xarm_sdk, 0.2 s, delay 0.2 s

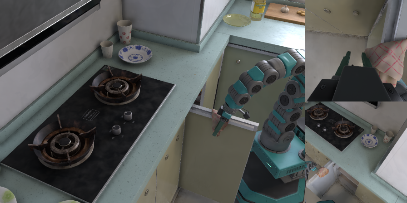R 465 12 695, 30 -7 -95, -67 -73 -16, 36. Camera 1133 918 1782, -27 -72 -64, -94 34 1
arm.set_servo_cartesian([464.5, 11.6, 695.3, -170.6, -15.3, -45.1])
arm.set_gripper_position(380)

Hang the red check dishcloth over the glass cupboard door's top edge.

arm.set_servo_cartesian([485.9, 32.8, 749.1, -170.2, -15.4, -45.3])
arm.set_gripper_position(465)
